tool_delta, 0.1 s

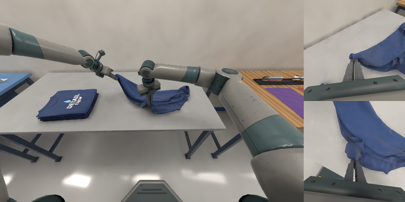R -13 500 475, 2 100 8, 90 -5 43, 6. L -272 421 659, 27 79 55, 90 0 -44, 4. Base. Head 0 45. Camera 1409, 0 71 70, 100 0 0

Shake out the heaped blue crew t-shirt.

R493541446496504485499 L524509470498504501496 B500500500
